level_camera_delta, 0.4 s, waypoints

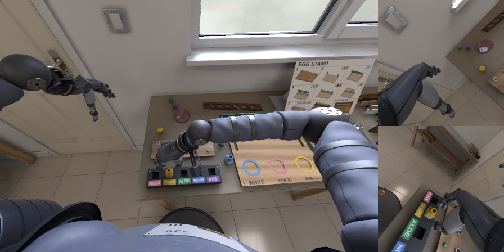R -72 519 202, 0 100 -1, -100 0 -6, 38, tips 15 20 124, 23 73 125, 7 73 125, -10 41 58, -22 41 52. L -314 361 370, 0 100 0, -15 0 -99, 96, tips 15 12 123, 21 -106 124, 4 -106 125, -13 -107 122, -28 -104 102. Base. Head 9 53. Camera 1396, 0 79 61, 100 0 0

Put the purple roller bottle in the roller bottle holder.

R622502603500512500502t500499500i500501500m500501500r500500508l500498508 L501500500500500500500 B500500500
